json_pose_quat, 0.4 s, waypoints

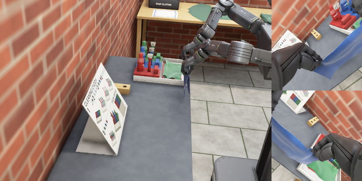R 520 -99 197, 0 0 -100, 100 7 0, 0, tips 10 37 102, 21 39 104, 5 48 104, -9 36 47, -18 35 43. L 521 82 193, -1 0 -100, -100 7 1, 0, tips 13 -34 103, 21 -41 105, 2 -41 103, -9 -36 47, -18 -35 43. Base. Camera 631 1704 996, 9 -86 -50, -99 -13 4
{"right": {"position": [0.520, -0.099, 0.197], "rotation": [0.001, -0.682, -0.731, 0.000], "gripper": 0.000, "thumb": [0.010, 0.037, 0.102], "index": [0.021, 0.039, 0.104], "middle": [0.005, 0.048, 0.104], "ring": [-0.009, 0.036, 0.047], "little": [-0.018, 0.035, 0.043]}, "left": {"position": [0.521, 0.082, 0.193], "rotation": [0.000, 0.680, -0.733, -0.004], "gripper": 0.000, "thumb": [0.013, -0.034, 0.103], "index": [0.021, -0.041, 0.105], "middle": [0.002, -0.041, 0.103], "ring": [-0.009, -0.036, 0.047], "little": [-0.018, -0.035, 0.043]}, "base": [0.000, 0.000, 0.000]}

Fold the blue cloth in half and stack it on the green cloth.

{"right": {"thumb": [0.016, 0.057, 0.091], "index": [0.015, 0.027, 0.098], "middle": [0.004, 0.037, 0.099]}, "left": {"thumb": [0.016, -0.059, 0.090], "index": [0.015, -0.025, 0.097], "middle": [0.004, -0.033, 0.098]}, "base": [0.000, -0.109, 0.000]}
